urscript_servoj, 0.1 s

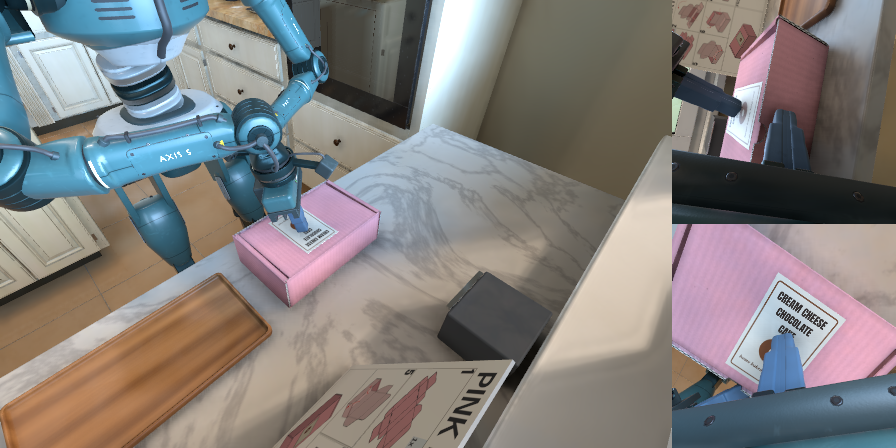R joints 56 16 -72 87 57 -81 19, 473 9 89, 11 22 -97, 72 -69 -7, 0. L joints 7 35 -65 114 -41 -37 -9, 378 19 56, 79 -50 -36, -41 1 -91, 0. Torso joints 464. Base. Camera 822 -264 511, -50 52 -69, 72 70 1
servoj([0.9830, 0.2876, -1.2546, 1.5242, 0.9991, -1.4125, 0.3289]) # right
rq_move(255) # right
servoj([0.1186, 0.6137, -1.1372, 1.9943, -0.7135, -0.6392, -0.1488]) # left
rq_move(255) # left
set_torso([0.464])
set_base([0.000, 0.000, 0.0000])

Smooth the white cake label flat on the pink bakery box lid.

servoj([0.9510, 0.3118, -1.2654, 1.6047, 0.9900, -1.4316, 0.3807]) # right
servoj([0.1230, 0.6124, -1.1374, 1.9913, -0.7087, -0.6415, -0.1517]) # left
